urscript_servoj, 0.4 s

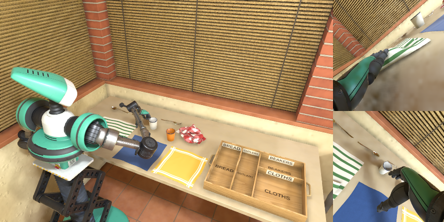R joints 47 54 -43 119 40 -82 49, 504 -200 966, 1 1 -100, 100 -1 1, 96, tips 15 -10 123, 21 104 125, 4 104 126, -13 105 122, -28 103 103. L joints -2 37 -56 119 -55 -62 85, 375 83 783, 53 0 -85, -85 -1 -53, 30, tips 56 -104 74, 27 -145 95, 4 -153 102, -18 -145 97, -40 -124 85. Torso joints 283. Base. Camera -626 -960 1915, 76 37 -54, 44 -90 -1
servoj([0.8122, 0.9365, -0.7478, 2.0812, 0.6985, -1.4286, 0.8632]) # right
rq_move(0) # right
set_thumb([0.015, -0.010, 0.123]) # right
set_index([0.021, 0.104, 0.125]) # right
set_middle([0.004, 0.104, 0.126]) # right
set_ring([-0.013, 0.105, 0.122]) # right
set_little([-0.028, 0.103, 0.103]) # right
servoj([-0.0296, 0.6458, -0.9806, 2.0817, -0.9602, -1.0765, 1.4884]) # left
rq_move(176) # left
set_thumb([0.056, -0.104, 0.074]) # left
set_index([0.027, -0.145, 0.095]) # left
set_middle([0.004, -0.153, 0.102]) # left
set_ring([-0.018, -0.145, 0.097]) # left
set_little([-0.040, -0.124, 0.085]) # left
set_torso([0.283])
set_base([0.000, 0.000, 0.0000])

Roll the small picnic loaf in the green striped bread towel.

servoj([0.8131, 0.9354, -0.7481, 2.0796, 0.6988, -1.4289, 0.8624]) # right
rq_move(1) # right
set_thumb([0.015, -0.010, 0.124]) # right
set_ring([-0.013, 0.104, 0.121]) # right
servoj([0.0069, 0.6250, -0.9615, 2.0500, -0.9079, -1.0549, 1.4594]) # left
rq_move(177) # left
set_thumb([0.056, -0.105, 0.074]) # left
set_index([0.027, -0.146, 0.092]) # left
set_ring([-0.018, -0.145, 0.098]) # left
set_little([-0.040, -0.125, 0.083]) # left
set_base([0.000, 0.000, -0.0001])
